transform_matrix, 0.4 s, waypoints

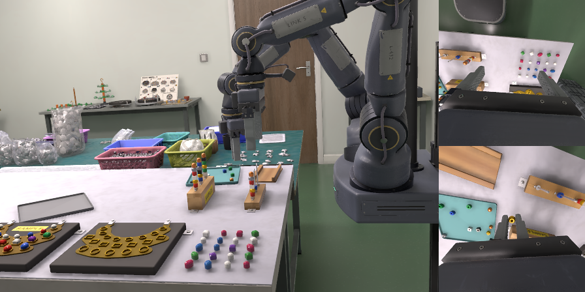R 472 2 961, 0 0 -100, -37 93 0, 14. L 363 330 1079, 0 0 -100, 0 100 0, 110. Base. Camera 208 1390 1297, 22 -95 -21, -98 -20 -8
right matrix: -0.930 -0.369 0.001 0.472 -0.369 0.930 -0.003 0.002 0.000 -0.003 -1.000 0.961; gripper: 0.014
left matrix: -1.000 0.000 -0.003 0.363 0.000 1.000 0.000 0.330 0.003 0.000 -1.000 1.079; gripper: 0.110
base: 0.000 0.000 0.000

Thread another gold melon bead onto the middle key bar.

right matrix: -0.907 -0.422 -0.006 0.419 -0.422 0.907 0.000 0.084 0.005 0.003 -1.000 0.974; gripper: 0.000
left matrix: -1.000 0.000 -0.001 0.363 0.000 1.000 0.001 0.330 0.001 0.001 -1.000 1.079
